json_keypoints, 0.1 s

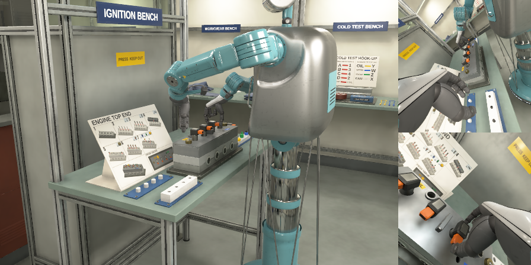R 365 -46 182, -3 -2 -100, 100 0 -3, 34, tips 15 13 124, 15 78 125, 6 45 63. L 270 397 265, 0 0 -100, -50 87 0, 32, tips 16 -23 124, 24 -70 125, 6 -70 125. Base. Camera -383 1492 572, 46 -85 -25, -88 -47 0
{"right": {"points": [368.6, -43.2, 302.2, 338.5, -45.9, 183.0, 392.2, -45.9, 181.5], "thumb": [15.0, 12.8, 124.5], "index": [14.8, 78.3, 125.5], "middle": [6.2, 44.7, 63.0]}, "left": {"points": [270.3, 397.5, 385.1, 257.2, 419.4, 265.1, 283.0, 374.5, 265.2], "thumb": [15.5, -23.4, 124.0], "index": [23.9, -70.3, 124.9], "middle": [6.3, -70.1, 125.2]}, "base": [0.0, 0.0, 0.000]}

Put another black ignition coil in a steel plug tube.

{"right": {"points": [368.2, -42.6, 303.7, 346.5, -45.3, 184.2, 385.0, -45.3, 183.4], "thumb": [16.2, 30.5, 122.2], "index": [16.1, 63.2, 123.2], "middle": [6.2, 44.7, 62.9]}, "left": {"points": [270.4, 397.5, 385.0, 257.1, 419.5, 264.9, 283.1, 374.4, 265.0], "thumb": [15.7, -23.5, 124.0], "middle": [6.5, -70.6, 124.8]}}
